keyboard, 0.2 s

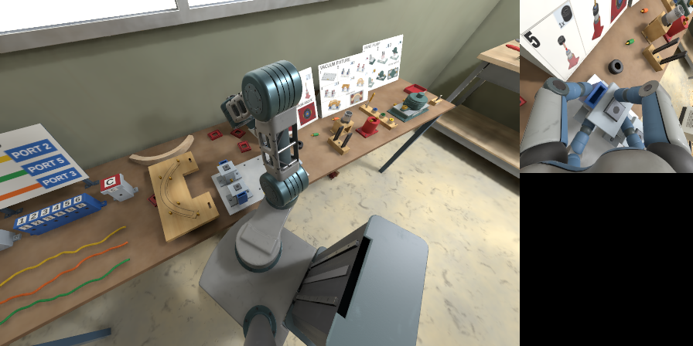R 84 589 605, 52 80 30, 51 -1 -86, 70, tips 0 -44 157, 31 0 154, 0 45 157, -35 0 156. Base. Head -55 55. Camera 1546, 0 82 57, 100 0 0

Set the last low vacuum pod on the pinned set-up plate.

> d1 f18 e1 x15 ring -1 0 0
